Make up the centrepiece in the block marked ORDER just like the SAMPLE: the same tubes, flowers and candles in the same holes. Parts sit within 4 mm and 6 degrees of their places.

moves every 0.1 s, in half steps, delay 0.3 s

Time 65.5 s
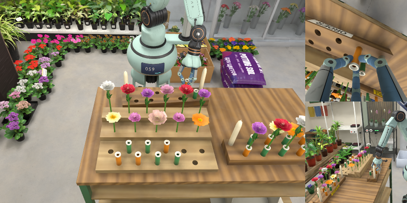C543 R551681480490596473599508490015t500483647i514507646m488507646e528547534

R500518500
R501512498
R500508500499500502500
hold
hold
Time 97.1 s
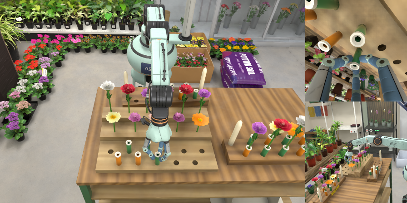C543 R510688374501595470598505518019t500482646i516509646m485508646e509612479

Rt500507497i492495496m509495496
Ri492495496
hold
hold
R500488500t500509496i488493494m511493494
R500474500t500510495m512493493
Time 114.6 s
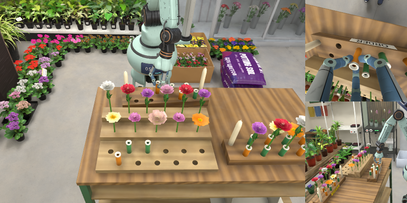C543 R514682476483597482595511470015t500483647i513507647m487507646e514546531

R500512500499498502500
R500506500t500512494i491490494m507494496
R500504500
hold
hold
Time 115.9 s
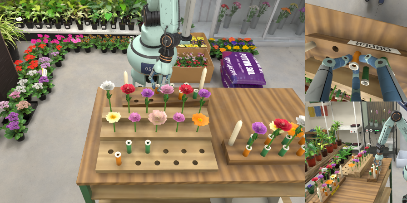C543 R514686476482597482595512470021t500480647i515509647m484509646e515548527

hold
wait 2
R500478500t500496500i503502500m497502501
R500454500
R500428500502496501500m497502500
R500412496504490500500
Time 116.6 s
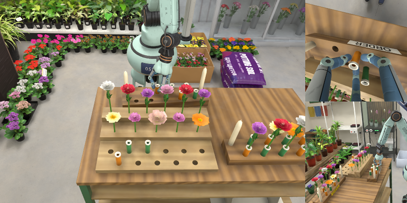C543 R514686476482597482595512470028t500478647i519511647m481510646e515547529

R496406480504482500500
R494408462506476501500
R492416446509472500500
R490422431509470500500
R488432422506470501500
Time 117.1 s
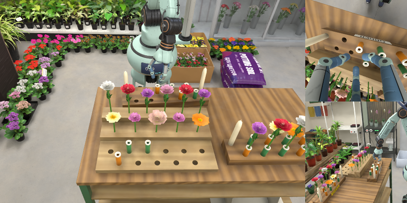C543 R513664472484597482597513480035t500474647i522513647m478512646e511541545

R486442416506470501500
R485452409506470501500
R486464403504470502500
R485476400504470502500
R486486397504470500500
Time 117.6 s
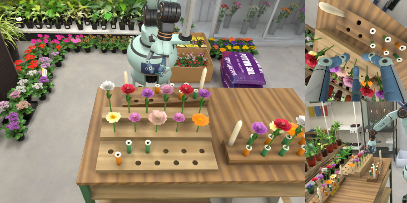C543 R510645452489598485599513509035t500474647i522513647m478513646e510543537

R485498396503472499500
R484510398503472499500
R486520398503470499500
R486528398503470499500
R486538403500472500500
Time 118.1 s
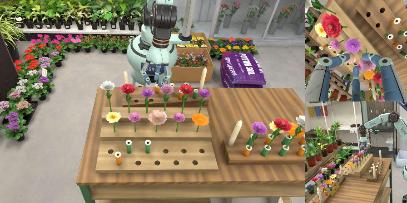C543 R506641425493599488593511536035t500474647i522513647m478513646e509556514

R486544407498472499500
R488552413498470499500
R489562420498472499500
R491570438498476499500
R494574462498480499500
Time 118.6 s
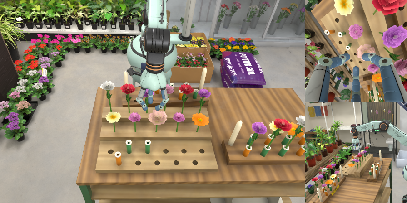C543 R502650399497599489579509560035t500474647i522513647m478513646e506582490

R498572481500488500500
R499566493
R501550498502500501500
R500530500
R501516498
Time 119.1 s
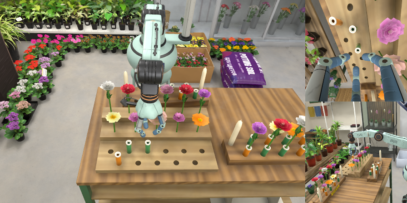C543 R501670388499599490567508574035t500474647i522513647m478513646e505604481

R500506500
hold
hold
hold
R500508500
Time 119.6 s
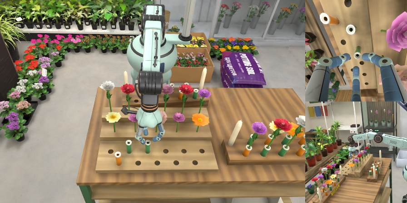C543 R501676387499600490567508574035t500474647i522513647m478513646e505606480

R501520503
R501534503
R500540500
R500538500
R500532500t500505500i496498500m504498500
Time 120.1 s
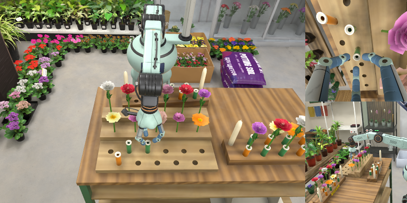C543 R501680388499600490567508574035t500474647i522513647m478513646e505606480

R500520500
R501510498t500502500i498499500m502499500
Rt500504498i495497498m505497498
Rt500501500i499499500m501499500
Rt500505500i496498500m503498500
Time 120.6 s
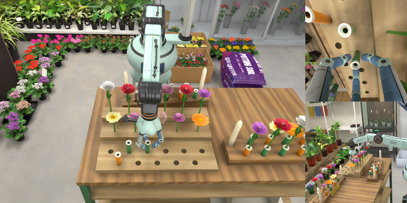C543 R501688388499600490567508574028t500478647i519511647m481511646e505609480

Ri497498501m502499501
Rt500505500i496498500m503498500
Rt500505500i496497500m504498500
Rt500503500i499500500m504498500
Rt500502499i496498498m503499499
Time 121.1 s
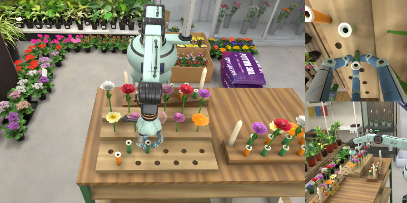C543 R501688388499600490567508574019t500483647i515509647m484509646e505609480

Rt500505497i492495495m506496496
Rt500508495i488493493m510494494
Rt500507496i490494495m509495495
hold
hold
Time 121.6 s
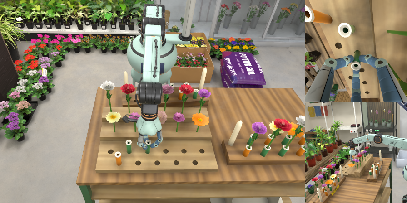C543 R501688388499600490567508574015t500485646i514508646m486508646e505609480

R500488500t500510495i486492492m512493493
R499474502m514493492
R499460502t500511495i485491491
R500448500
R500426500498500499500m513494493
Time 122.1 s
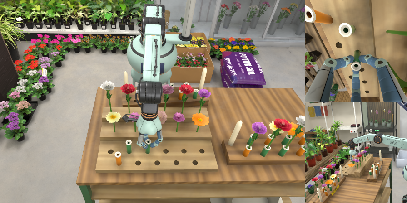C543 R501685388499600490567508574015t500485646i514508646m486507645e505608480

R499404502t500510495
R499394511
R501396522t500511495i484490491m514493493
R502400538
R503406554503498499500
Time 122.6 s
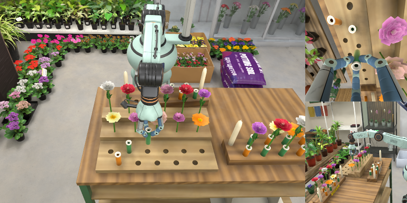C543 R501663388499599489567509573014t500486646i514508646m486507645e505599482

R505416571
R505428580504500500500
R504436590
R504450595
R505460602
